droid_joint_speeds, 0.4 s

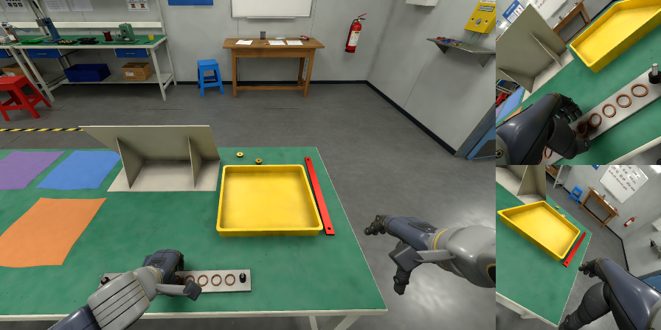R joints 88 58 -61 141 64 -102 32, 330 -275 193, 0 0 -100, 100 1 0, 96, tips 15 -12 123, 21 106 124, 4 106 125, -13 107 122, -28 104 102. L joints 89 48 -123 134 8 -78 56, 349 186 33, 1 0 -100, -100 -3 -1, 44, tips 15 -17 125, 21 -77 126, 4 -75 126, -12 -76 122, -28 -80 110. Torso joints 524. Base. Head 0 40. Camera 117 0 615, 76 0 -65, 0 -100 0

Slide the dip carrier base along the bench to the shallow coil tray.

[0.00, 0.00, 0.00, 0.00, 0.00, 0.00, 0.00, 0.00, 0.000, 0.000, 0.000, 0.000, 0.000, 0.000, 0.000, 0.000, 0.000, 0.000, 0.000, 0.000, 0.000, 0.000, 0.000, -0.01, 0.00, 0.01, 0.00, -0.01, 0.01, 0.00, 0.33, 0.000, 0.000, 0.000, 0.000, -0.006, -0.002, 0.000, -0.012, -0.002, 0.000, -0.009, 0.000, 0.001, -0.006, -0.002, 0.000, 0.000, 0.000, 0.000, 0.00, 0.00]
